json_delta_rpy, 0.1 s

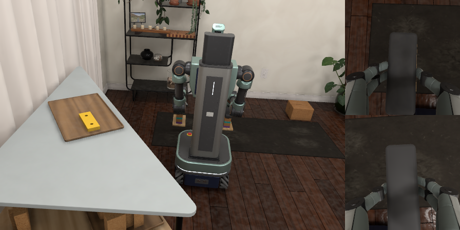R 510 -217 298, 34 2 -94, 5 -100 0, 51, tips 0 -34 145, 12 34 146, -12 34 146. L 492 224 315, 35 3 -94, 3 -100 -2, 51, tips 0 33 144, 12 -35 146, -12 -35 147. Base. Camera -1886 145 1546, 87 5 -48, 9 -99 5

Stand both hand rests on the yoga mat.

{"right": {"position": {"x": 2.4, "y": 3.2, "z": -20.7}, "grip": 0.29}, "left": {"position": {"x": 2.2, "y": -3.6, "z": -21.8}, "grip": 0.29}}
